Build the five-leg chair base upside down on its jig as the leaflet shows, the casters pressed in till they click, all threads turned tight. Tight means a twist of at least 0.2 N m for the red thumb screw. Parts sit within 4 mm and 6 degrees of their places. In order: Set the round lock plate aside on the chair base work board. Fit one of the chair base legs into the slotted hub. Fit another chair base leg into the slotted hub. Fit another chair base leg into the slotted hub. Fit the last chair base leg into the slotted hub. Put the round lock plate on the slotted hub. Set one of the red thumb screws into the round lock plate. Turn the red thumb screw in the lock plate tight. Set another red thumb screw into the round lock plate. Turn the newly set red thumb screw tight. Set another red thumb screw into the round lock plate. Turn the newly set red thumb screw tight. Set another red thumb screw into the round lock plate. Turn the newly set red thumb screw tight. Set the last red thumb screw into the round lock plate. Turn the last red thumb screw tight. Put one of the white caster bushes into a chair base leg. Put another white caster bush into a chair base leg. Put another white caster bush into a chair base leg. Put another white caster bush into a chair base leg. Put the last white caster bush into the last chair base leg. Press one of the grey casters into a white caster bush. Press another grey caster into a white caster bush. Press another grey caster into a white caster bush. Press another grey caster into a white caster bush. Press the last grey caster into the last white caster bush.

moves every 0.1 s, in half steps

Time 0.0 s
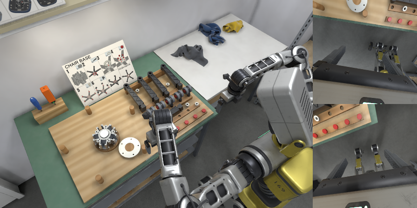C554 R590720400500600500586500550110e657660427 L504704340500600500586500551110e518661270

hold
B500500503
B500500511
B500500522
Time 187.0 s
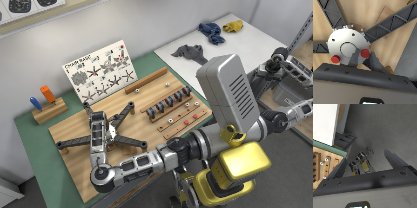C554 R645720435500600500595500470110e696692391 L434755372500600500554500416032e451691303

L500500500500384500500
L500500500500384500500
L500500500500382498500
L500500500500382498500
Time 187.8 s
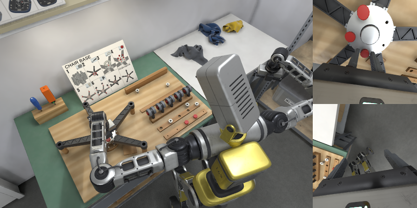C554 R645720435500600500595500470110e696692391 L433755372500600500570500571032e451690303

L500500500500384500500
L500500500500384500500e498506500
L500500500500388500500
L500500500500412500500
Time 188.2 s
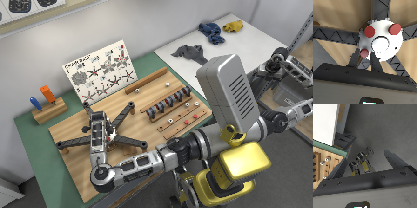C554 R645720435500600500595500470110e696692391 L433755372500600500494500600032e451691303

L500502500500442500468
L500500500500470500500
hold
hold
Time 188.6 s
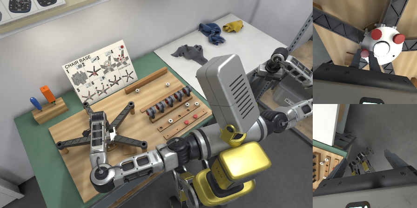C554 R645720435500600500595500470110e696692391 L434755372500600500474500597024e451691303

L500500502502506500500
L500500502502530500500
L500500502500560500500
L500502502500588500500
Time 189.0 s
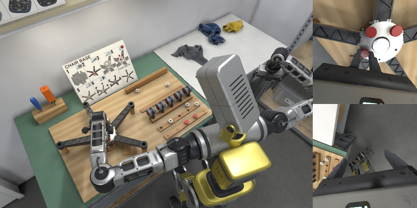C554 R645720435500600500595500470110e696692391 L434755372500600500506500600024e451691303

L500502502500608500500
L500502502500616500500
L500502502500618500500
L500502502500618500500
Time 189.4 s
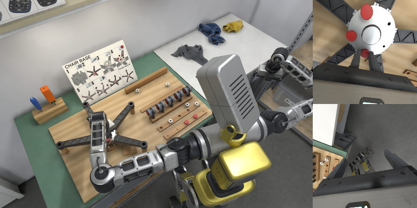C554 R645720435500600500595500470110e696692391 L434755372500600500580500559024e451691303

L500502502500618500500
L500502502500618500500e498506500
L500502502500618500500
L500502502500618500500
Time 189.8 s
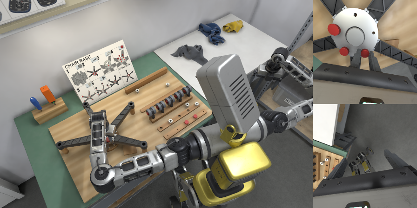C554 R645720435500600500595500470110e696692391 L434755372500600500599500485024e451691302

L500502502500618500500
L500502502500618500500
L500502502500618500500
L500502502500618500500
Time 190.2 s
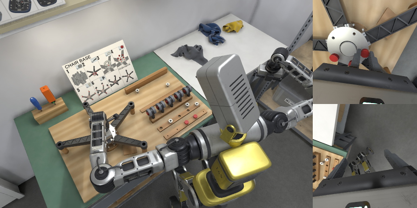C554 R645720435500600500595500470110e696692391 L434755372500600500540500409024e451691303

L500502502500618500500
L500502502500618500500
L500500502500618500500
L500500502500618500500e498506500
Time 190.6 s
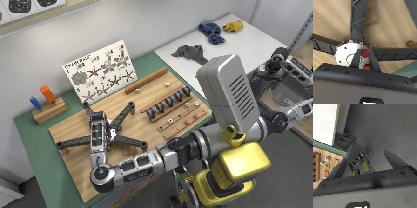C554 R645720435500600500595500470110e696692391 L434755372500600500454500411024e451690303

L500500502500614500500
L500500502500588500500
L500500502500558500500
L500500502500530500500
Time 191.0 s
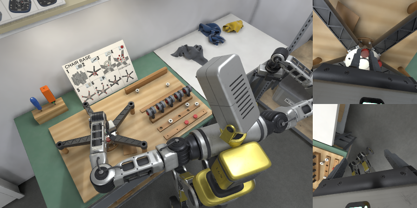C554 R645720435500600500595500470110e696692391 L434755372500600500413500451024e451691303

hold
hold
L500500502500500500510
L500500502500500500508
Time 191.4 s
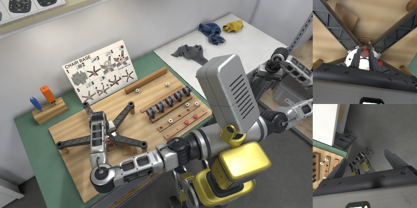C554 R645720435500600500595500470110e696692391 L434755372500600500412500453034e451691303

hold
hold
L500500500500494500500
L500500500500470500500
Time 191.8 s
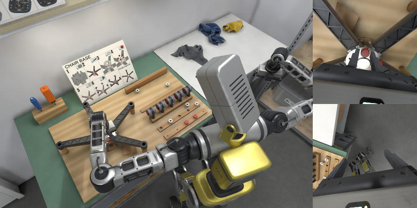C554 R645720435500600500595500470110e696692391 L434755372500600500414500448032e451691303

L500500500500442500500
L500500500500412500500
L500500500500392500500
L500500498500384500500
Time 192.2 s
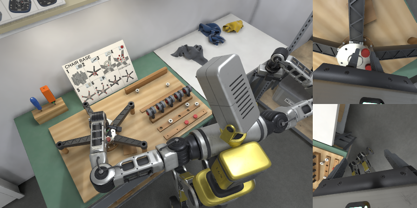C554 R645720435500600500595500470110e696692391 L434755372500600500468500405032e451691303

L500500498500384500500
L500500500500384500500
L500500500500382500500
L500500500498382500500e498506500
